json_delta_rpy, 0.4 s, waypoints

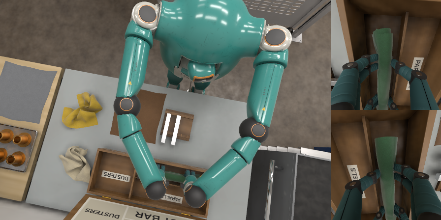R 620 -75 908, -1 1 -100, -100 0 1, 23, tips 0 -18 146, 12 23 147, -12 23 147. L 619 60 907, 0 1 -100, 100 0 0, 24, tips 0 18 146, 12 -23 147, -12 -23 146. Base. Camera 459 -79 1804, -16 -3 -99, -19 98 0

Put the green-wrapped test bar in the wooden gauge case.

{"right": {"position": {"x": -0.2, "y": -0.1, "z": -9.7}, "rotation": {"roll": 0.5, "pitch": 0.2, "yaw": 0.0}, "grip": 0.07, "thumb": {"thumb_x": 0.0, "thumb_y": 29.5, "thumb_z": -14.5}, "index": {"index_x": 0.0, "index_y": -24.6, "index_z": -9.2}, "middle": {"middle_x": 0.0, "middle_y": -24.1, "middle_z": -9.1}}, "left": {"position": {"x": 0.2, "y": -0.2, "z": -9.0}, "rotation": {"roll": 0.0, "pitch": 0.0, "yaw": -0.1}, "grip": 0.07, "thumb": {"thumb_x": 0.0, "thumb_y": -28.0, "thumb_z": -14.9}, "index": {"index_x": 0.0, "index_y": 23.0, "index_z": -8.5}, "middle": {"middle_x": 0.0, "middle_y": 21.1, "middle_z": -7.8}}}
